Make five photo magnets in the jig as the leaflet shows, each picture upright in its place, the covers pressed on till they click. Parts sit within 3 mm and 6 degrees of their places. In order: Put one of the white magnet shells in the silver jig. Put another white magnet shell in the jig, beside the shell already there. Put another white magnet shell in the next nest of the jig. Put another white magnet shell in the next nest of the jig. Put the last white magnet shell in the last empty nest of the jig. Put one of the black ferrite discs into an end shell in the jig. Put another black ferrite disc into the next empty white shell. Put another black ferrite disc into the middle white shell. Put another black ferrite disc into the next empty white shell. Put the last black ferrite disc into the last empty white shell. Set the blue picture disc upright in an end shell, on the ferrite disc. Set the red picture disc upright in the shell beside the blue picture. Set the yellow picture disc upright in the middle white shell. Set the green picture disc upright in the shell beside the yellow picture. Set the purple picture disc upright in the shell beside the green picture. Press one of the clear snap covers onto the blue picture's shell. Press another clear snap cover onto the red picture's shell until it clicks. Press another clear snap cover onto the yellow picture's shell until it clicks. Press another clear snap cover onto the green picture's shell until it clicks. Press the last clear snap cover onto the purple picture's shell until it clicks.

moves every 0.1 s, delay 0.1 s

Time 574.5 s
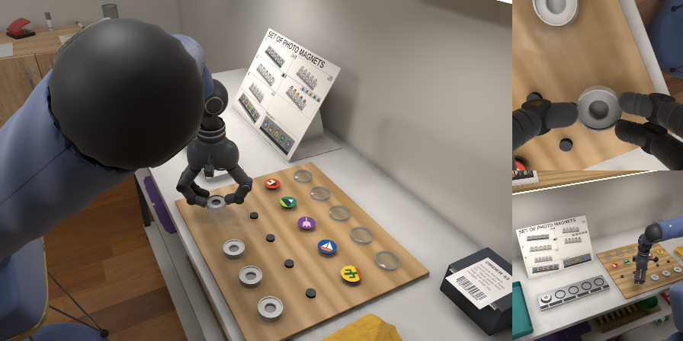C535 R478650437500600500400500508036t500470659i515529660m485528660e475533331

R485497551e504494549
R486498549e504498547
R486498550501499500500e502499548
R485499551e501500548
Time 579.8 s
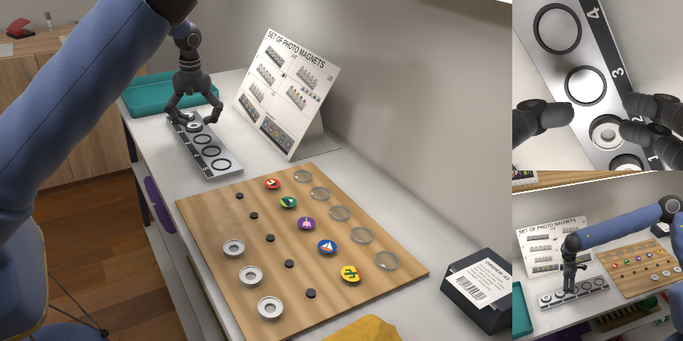C535 R457649524500600500400500503044t500466659i515532660m485532661e464531416

R514499448e517496454
R514499448e515497453
R514499448499501500500e513499453
R515499447e510499452
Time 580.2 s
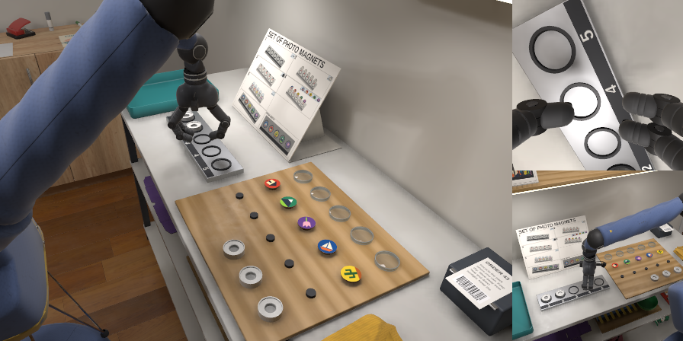C535 R463649501500600501400500503044t500466659i515532660m485532661e472528393

R515499447e509500451
R514499448e507501451
R514499449499501500500e505502451
R515499448e503503450
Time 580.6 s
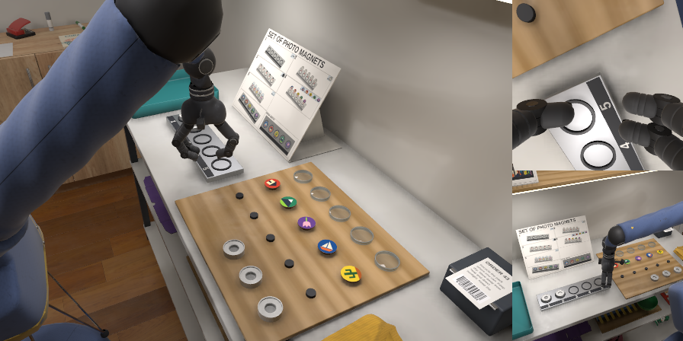C535 R470649477501600501400500504044t500466659i515532660m485532661e476528370

R515499448499501500500e501504450
R514499448e500506450
R514499448e498507450
R514499448499501500500e496508450
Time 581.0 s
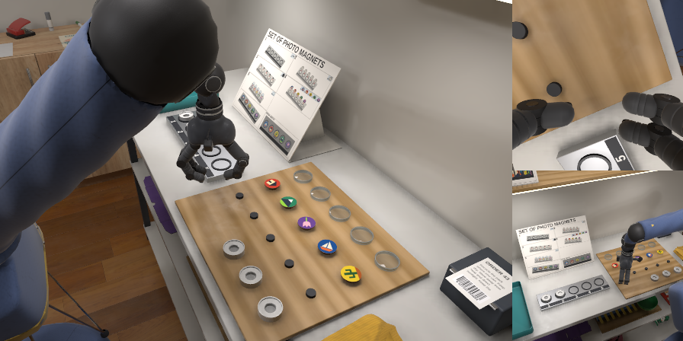C535 R477649453500600501400500505044t500466659i515532660m485532661e476530346

R515498449e494510450
R515499448e493512451
R515500447e491513451
R514501449499501500500e491515453
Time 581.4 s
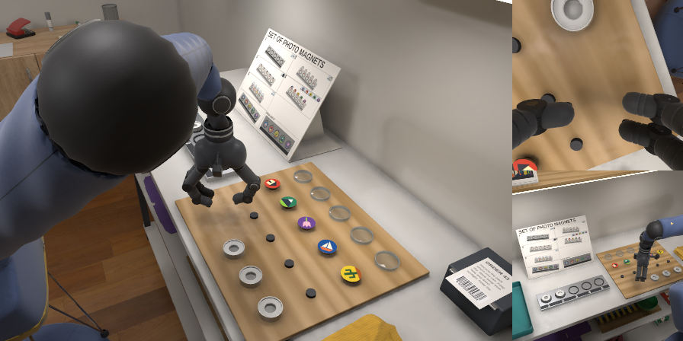C535 R483649430500600501400500506044t500466659i515532660m485532661e473534322

R512506454e493518459
R510511463
R507514477498501499500
R503512492
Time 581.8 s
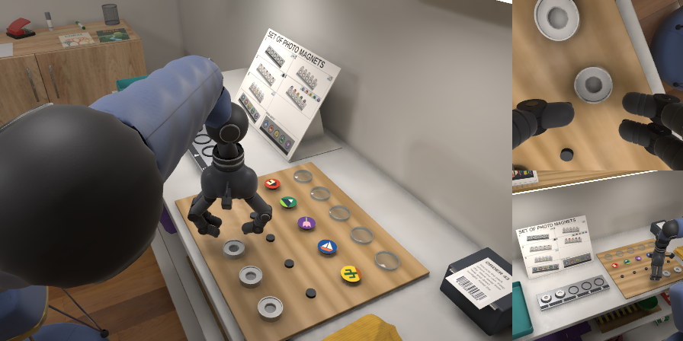C535 R489653409499600502400499507044t500466659i515532660m485532661e469542303

R500507499
hold
hold
hold
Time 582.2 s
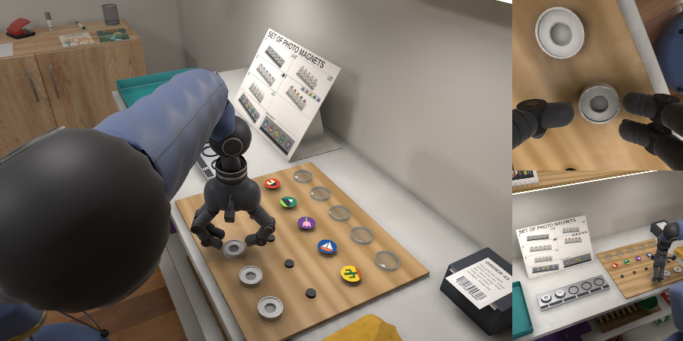C535 R490657407500600500400500508044t500466659i515532660m485532661e470543302

hold
hold
R498498501
R498498502
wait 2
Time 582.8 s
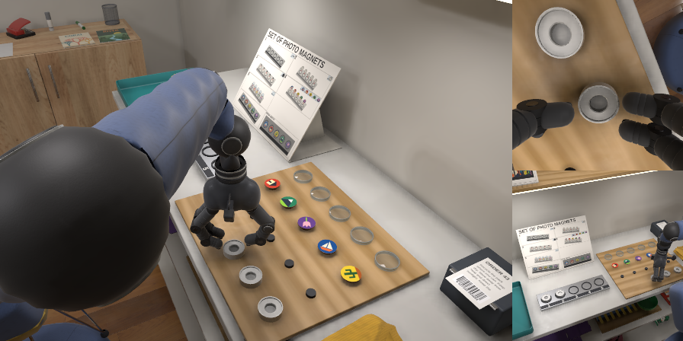C535 R490656407500600500400500508044t500466659i515532660m485532661e470543303

hold
R499505500
R499510501
R499510501
